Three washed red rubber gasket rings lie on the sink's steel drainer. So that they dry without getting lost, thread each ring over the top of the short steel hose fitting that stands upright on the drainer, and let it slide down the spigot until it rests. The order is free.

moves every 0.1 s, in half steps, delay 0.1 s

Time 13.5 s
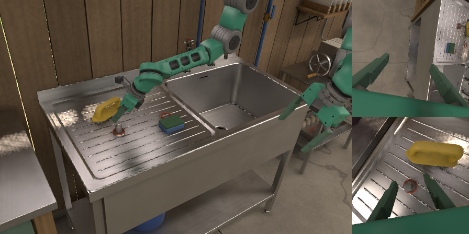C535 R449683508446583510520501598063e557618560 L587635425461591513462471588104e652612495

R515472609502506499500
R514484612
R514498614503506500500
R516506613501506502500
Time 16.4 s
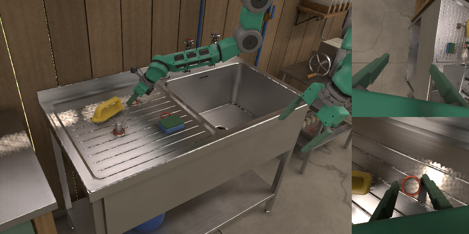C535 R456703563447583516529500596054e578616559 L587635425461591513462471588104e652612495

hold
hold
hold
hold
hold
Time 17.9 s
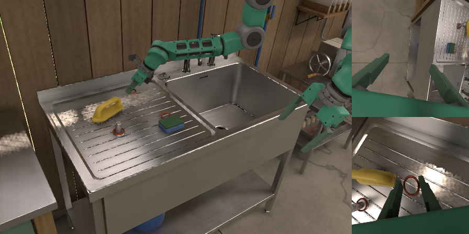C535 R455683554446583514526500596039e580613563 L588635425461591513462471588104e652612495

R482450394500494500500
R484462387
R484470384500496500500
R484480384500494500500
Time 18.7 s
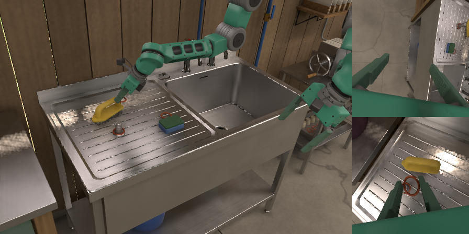C535 R449671512445583512520500598039e559617562 L587635425461591513462471588104e652612495

R494560466
R498552489
R500538497
R500522500
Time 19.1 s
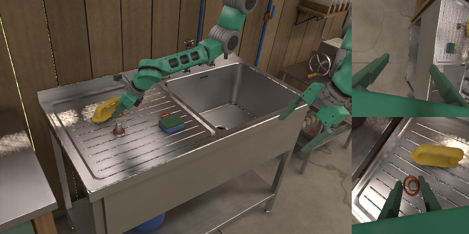C535 R448682503446583511519500598039e554618557 L587635425461591513462471588104e652612495

R501512502
hold
R500502500
hold
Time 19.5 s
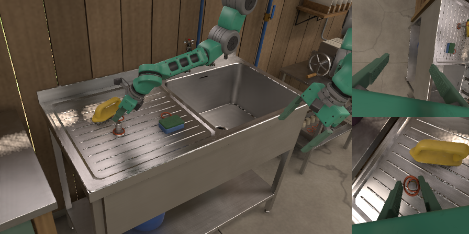C535 R449685503446583510519500598039e554618557 L587635425461591513462471588104e652612495

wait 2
R500504500
R500510500
R501522502
R500530500
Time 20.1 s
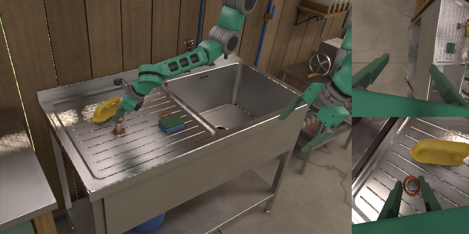C535 R448686503446583510518500598039e554619557 L587635425461591513462471588104e652612495

R500536500
R500538500
R501538502
R500536500500500500524
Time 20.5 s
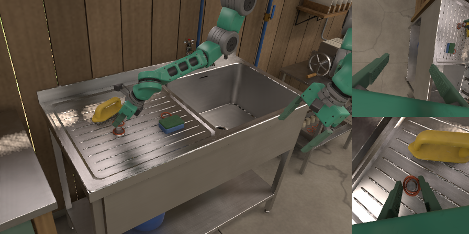C535 R448692503446583510519500598039e553619557 L587635425461591513462471588104e652612495

R500528500
R500518500
hold
R500504500
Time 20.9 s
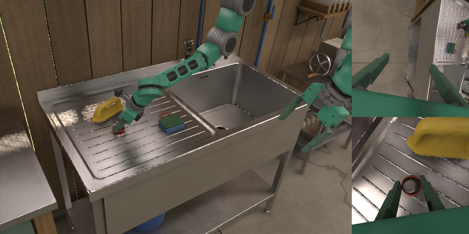C535 R448698503446583510519500598045e552620556 L588635425461591513462471588104e652612495

hold
hold
hold
hold
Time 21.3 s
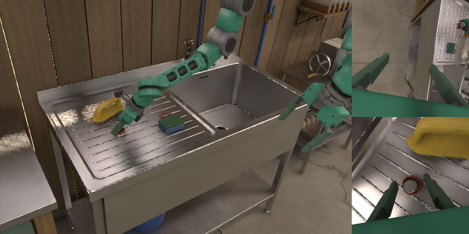C535 R448698503446583510519500598063e552620556 L587635425461591513462471588104e652612495

hold
R501490502
R501476502
R507452505500506500500
R515434511498514501500
R539430530500522500500
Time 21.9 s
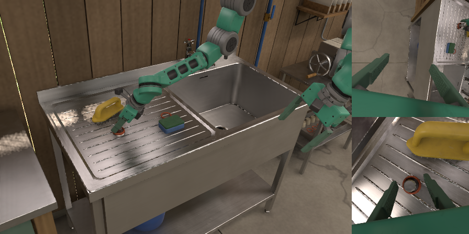C535 R449694503446583511520500598063e553619557 L588635425461591513462471588104e652612495

R563442549500528500500
R585464564502532499500
R593484571500532500500
R595498574502534499500
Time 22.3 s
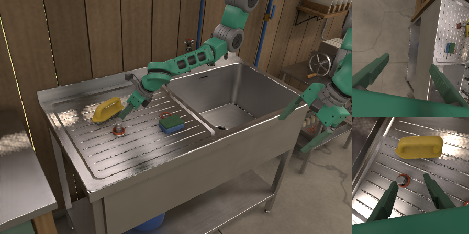C535 R460682511448583519536501593063e560618564 L587635425461591513462471588104e652612495

R598502574502534499500
R598502574502534499500
R597504572500532500500
R595516571500532500500
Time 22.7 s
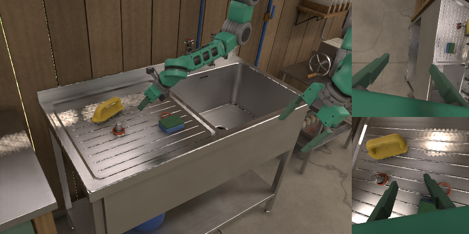C535 R478682525454583530555500583063e570614575 L587635425461591513462471588104e652612495

R587530565500530500500
R563544546502524499500
R539552530502516499500
R516546513
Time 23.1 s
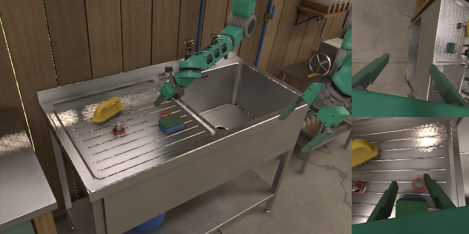C535 R494687538460583538570501571063e576610585 L588635425461591513462471588104e652612495

R507536505
R503522500
R500512500
hold
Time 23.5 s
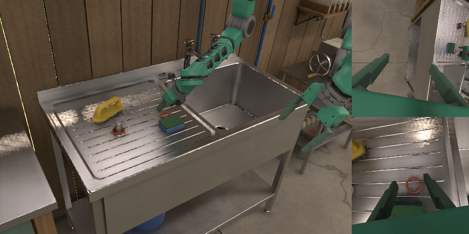C535 R497694539462583540572500569063e575611585 L587635425461591513462471588104e652612495

hold
hold
R500508500
R501518502
R503528503
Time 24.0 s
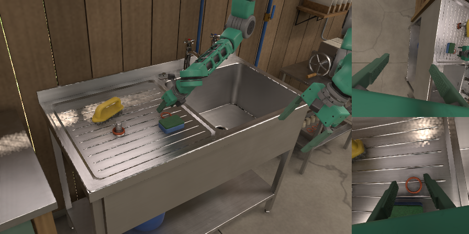C535 R496695539462583540572500569063e575611585 L587635425461591513462471588104e652612495

R501534504
R501534504
R501528502500500500475
R502518499
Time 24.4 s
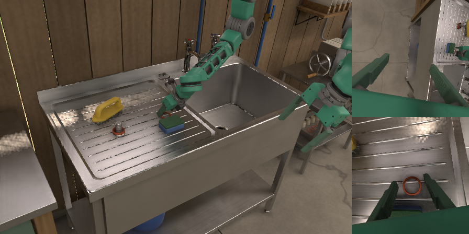C535 R497701540462583540572500569063e574612584 L588635425461591513462471588104e652612495

R499512498
hold
hold
hold
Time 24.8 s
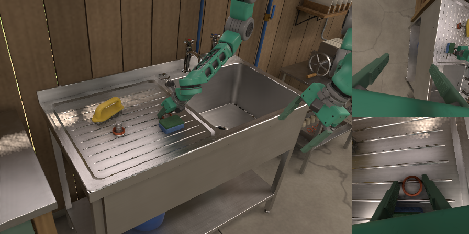C535 R497703540462583540572500569051e574613583 L587635425461591513462471588104e652612495

R501502502
hold
hold
hold
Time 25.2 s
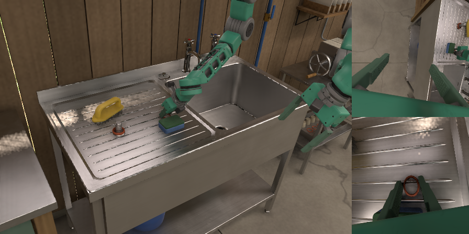C535 R497704540462583540572500569039e574613583 L587635425461591513462471588104e652612495

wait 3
R496490498
R489478494500498500500
R476454481500492500500
R461438470500484500500
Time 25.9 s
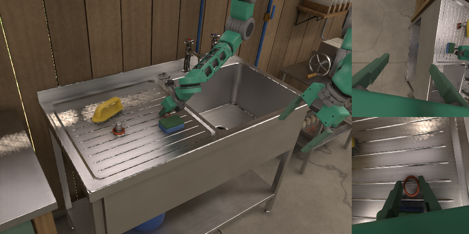C535 R496701539462583540572500570039e574613583 L588635425461591513462471588104e652612495

R441428456500476500500
R426432445500470500500
R413444435500466500500
R406454428500464503500
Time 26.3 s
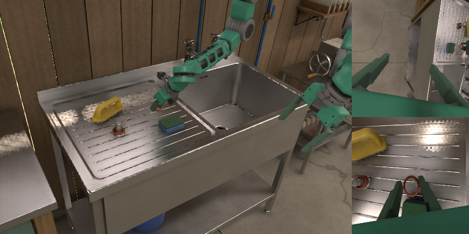C535 R484688530456584533559500581039e573613580 L588635425461591513462471588104e652612495

R403468428501466502500
R402476426501466502500
R401484425500466500500
R405488426498466501500
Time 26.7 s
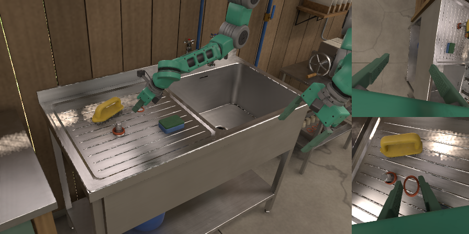C535 R465682516449583522539499592039e566616569 L587635425461591513462471588104e652612495

R418498436498472501500
R436506450498480501500
R460516469
R476520481500496500500
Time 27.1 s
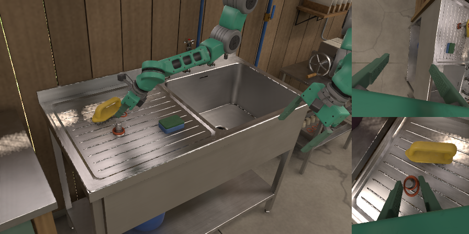C535 R450682504446583513523500597039e556618559 L587635425461591513462471588104e652612495

R491518492
R497512497
hold
hold
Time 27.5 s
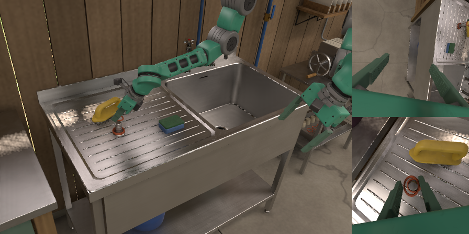C535 R448685503446583513522500598039e553619557 L587635425461591513462471588104e652612495

hold
R500504500
R501510502
R501518502
R501526502
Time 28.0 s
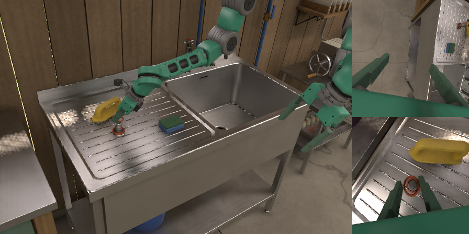C535 R448686503446583512522500598039e553619557 L587635425461591513462471588104e652612495

R500532500
R500536500
R502534499
R502532499500498500524
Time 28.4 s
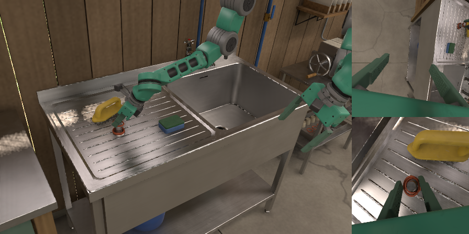C535 R448692503446583513522500598040e552619556 L587635425461591513462471588104e652612495

R499522498
R500516500
hold
hold
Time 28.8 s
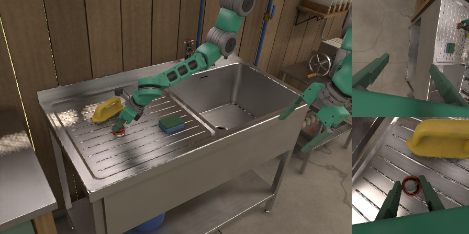C535 R448697503446583512521500598045e552620555 L587635425461591513462471588104e652612495

hold
hold
hold
hold
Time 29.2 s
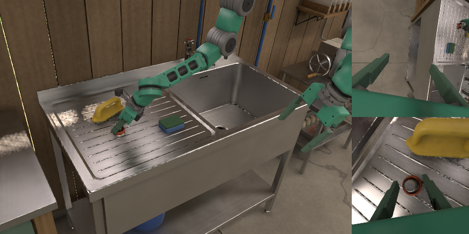C535 R449697503445583512521500598061e552620556 L587635425461591513462471588104e652612495

hold
R498490501
R500476500
R500454500
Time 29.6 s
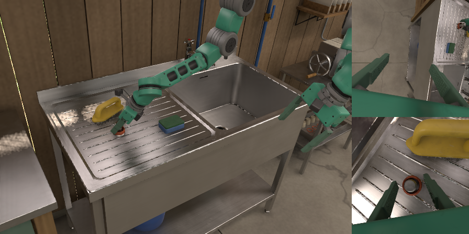C535 R449696503446583512521500598063e552620556 L588635425461591513462471588104e652612495

R504434499
R510410496
R522400495500502500540
R533402493500502500540
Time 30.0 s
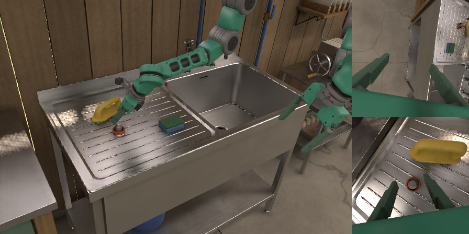C535 R450682503445583512521500598063e554619557 L587635425461591513462471588104e652612495

R542412490500500500540
R542430490502500499540e514484517 Le500502500
R538448491502500499540
R526464493500500500540
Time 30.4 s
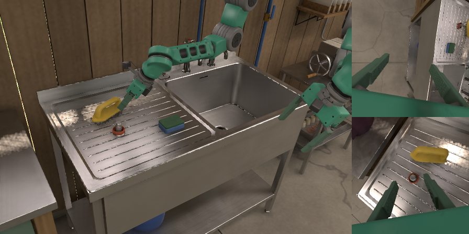C535 R458666501445583512522500598063e558616561 L588635425461591513462471588104e652612495

R517480496500500500540
R510490499500500500538
hold
R500500500
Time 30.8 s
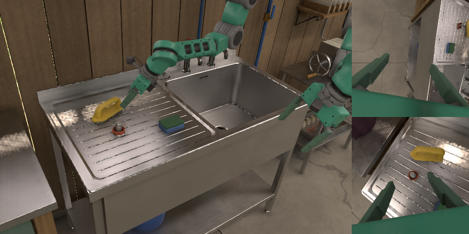C535 R461662500445583512521500598087e559615563 L587635425461591513462471588104e652612495

hold
hold
hold
hold
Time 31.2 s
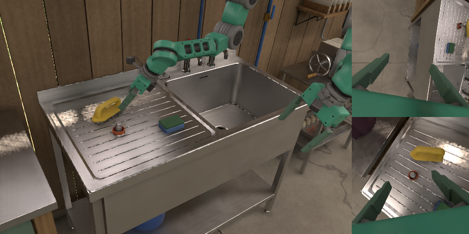C535 R461662500445583512521500598104e559615563 L587635425461591513462471588104e652612495

hold
hold
hold
hold
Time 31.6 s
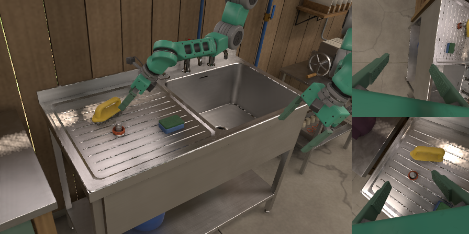C535 R461662500445583512521500598104e559615563 L587635425461591513462471588104e652612495

hold
hold
hold
hold
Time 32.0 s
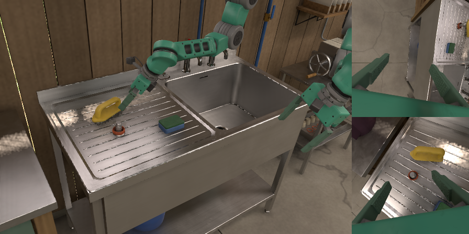C535 R461662500445583512521500598104e559615563 L587635425461591513462471588104e652612495

done
